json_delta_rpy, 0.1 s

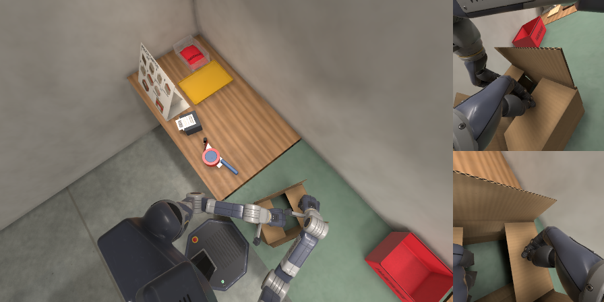R 550 -55 210, -7 -5 -100, 84 53 -9, 0, tips 14 61 117, 21 45 123, 4 47 123, -12 49 121, -27 53 109. L 402 -34 207, 3 -4 -100, -72 69 -5, 0, tips 16 -58 118, 21 -44 123, 6 -49 124, -13 -51 122, -27 -53 109. Base. Camera 247 67 1266, 17 29 -94, 79 -61 -4

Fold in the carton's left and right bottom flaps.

{"right": {"position": {"x": 0.1, "y": 0.0, "z": 19.5}, "thumb": {"thumb_x": 0.0, "thumb_y": -0.1, "thumb_z": -0.9}, "index": {"index_x": -0.8, "index_y": -1.0, "index_z": 0.0}}, "left": {"position": {"x": -0.7, "y": 0.2, "z": 23.3}}}
